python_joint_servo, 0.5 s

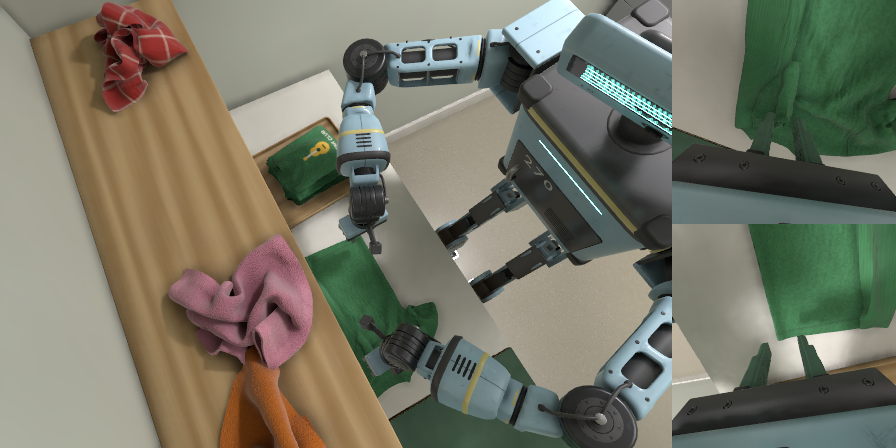R joints 99 39 -94 104 -102 80 -25, 468 -170 104, 0 1 -100, 100 2 0, 38. L joints 107 21 -111 78 -99 62 -24, 578 118 67, 17 -1 -99, -98 -6 -17, 26. Torso joints 451. Base. Camera 679 77 1044, -17 -30 -94, -88 47 0
right.servo_j([1.731, 0.679, -1.649, 1.816, -1.780, 1.398, -0.429])
right.gripper.move(0.038)
left.servo_j([1.859, 0.366, -1.932, 1.368, -1.728, 1.080, -0.426])
left.gripper.move(0.026)
torso.move(0.451)
base.move(0.000, 0.000, 0.000)

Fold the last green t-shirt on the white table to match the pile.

right.servo_j([1.732, 0.680, -1.648, 1.816, -1.779, 1.398, -0.429])
left.servo_j([1.963, 0.460, -1.923, 1.714, -1.686, 1.200, -0.098])
